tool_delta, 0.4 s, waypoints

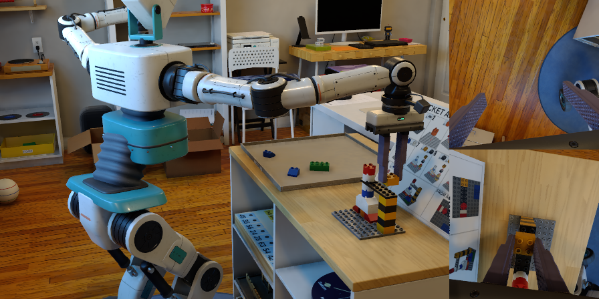R 396 486 1223, -1 100 0, -97 -1 -26, 31. L -350 402 2230, 0 100 0, 67 0 -74, 128. Base. Camera 640, -1 32 95, 100 3 0

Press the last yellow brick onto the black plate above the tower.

R504505513500500500469 L500500500
